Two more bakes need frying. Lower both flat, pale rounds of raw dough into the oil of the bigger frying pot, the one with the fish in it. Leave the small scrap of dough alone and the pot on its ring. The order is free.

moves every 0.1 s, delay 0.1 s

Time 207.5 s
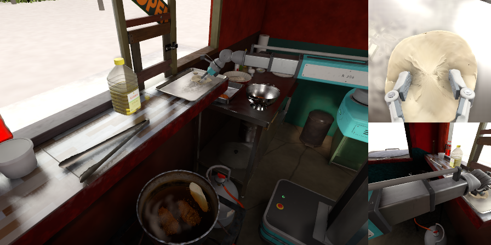C535 R526623541435576509514500599046e580587525

R498500500499500500490
R498501500499500500490
R499501499499500500490
R498501499499499500490
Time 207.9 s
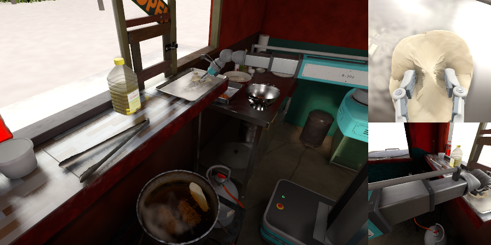C535 R527623541434575510515500599034e581587525

R498501500499499500490
R498501500499500500490
R498502499500500500490
R498502499500500499490
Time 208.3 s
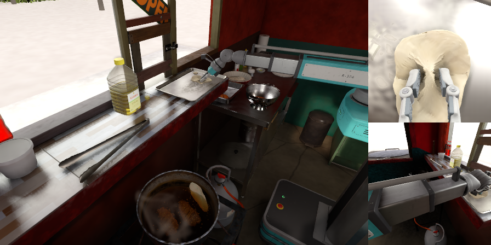C535 R527623541434574510514500599021e581587525

R498502499499500499490
R498502500499500499491
R498502500499500499493
R498502500499500499494
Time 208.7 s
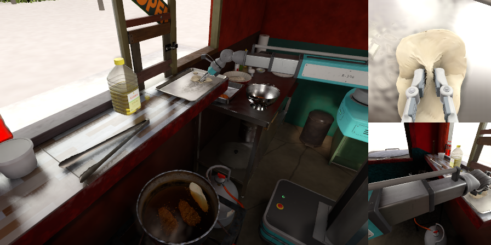C535 R527623541434574510515500599009e581587525

hold
hold
hold
R498502499500499499497
